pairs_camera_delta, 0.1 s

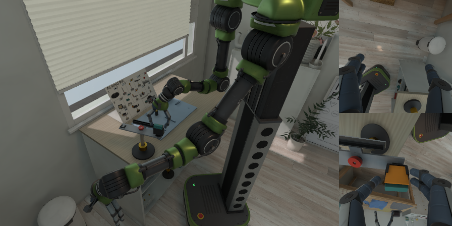R -61 62 1149, -9 95 31, 99 11 -5, 63, tips 0 -41 145, 12 39 147, -12 40 147. L -250 377 795, -10 82 57, -84 -37 39, 126, tips 0 75 145, 12 -74 147, -12 -74 147. Base. Camera 1803, 1 -80 -60

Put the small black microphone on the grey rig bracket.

R: position x=+0 y=-14 z=-9 thumb thumb_x=+0 thumb_y=+1 thumb_z=+0 index index_x=+0 index_y=+0 index_z=+0 middle middle_x=+0 middle_y=+0 middle_z=+0 | L: position x=+0 y=+0 z=+0 rotation rx=+0.0 ry=+0.0 rz=+0.0 | base forward=+0 left=+0 turn_left=+0.0
